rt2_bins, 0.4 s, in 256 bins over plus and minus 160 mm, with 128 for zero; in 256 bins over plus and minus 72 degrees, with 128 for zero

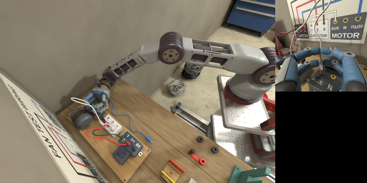R 1027 317 98, 1 100 3, 100 -1 -4, 0, tips 19 -8 129, 18 5 130, -18 12 129, -18 -13 129. Base. Camera 711 554 655, 18 -57 -80, -97 -24 -5

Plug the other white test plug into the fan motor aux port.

0 128 128 122 128 128 128 255 128 128 128 128 128 128 128 128 128 128 128 128 128 128 128
